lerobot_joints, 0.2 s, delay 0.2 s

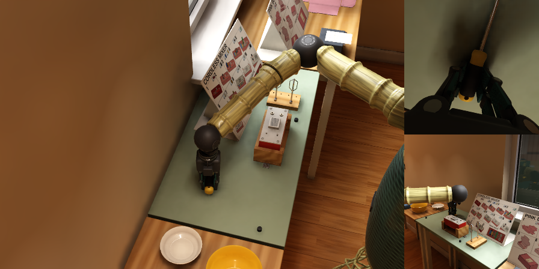R joints 91 30 77 100 -90 -77 138, 733 -23 19, -1 1 -100, -93 -36 1, 31. Torso joints 624. Base. Camera 286 888 1393, 31 -60 -74, -91 -42 -4
{"j1.pos": 91.2, "j2.pos": 30.2, "j3.pos": 77.1, "j4.pos": 99.7, "j5.pos": -90.1, "j6.pos": -77.3, "j7.pos": 138.1, "grip.pos": 28, "t1.pos": 624.1, "forward.pos": 0.0, "left.pos": 0.0, "turn_left.pos": 0.0}

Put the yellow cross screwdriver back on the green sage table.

{"j1.pos": 91.1, "j2.pos": 30.3, "j3.pos": 77.0, "j4.pos": 99.8, "j5.pos": -90.2, "j6.pos": -77.0, "j7.pos": 138.2, "grip.pos": 39, "t1.pos": 623.8, "forward.pos": 0.1, "left.pos": 0.0, "turn_left.pos": 0.0}
